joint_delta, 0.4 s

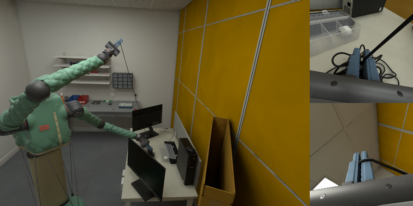R joints 126 -8 -69 83 -22 -32 21, 448 506 1248, 13 74 66, 51 52 -69, 3. L joints 147 140 -146 87 117 -26 -74, 494 871 93, 94 3 -34, 3 -100 -1, 8. Torso joints 825. Camera 1577 -397 1236, -60 73 -33, 76 65 4

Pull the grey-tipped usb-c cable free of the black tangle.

R508503504490505511498497 L504503499495501498496501
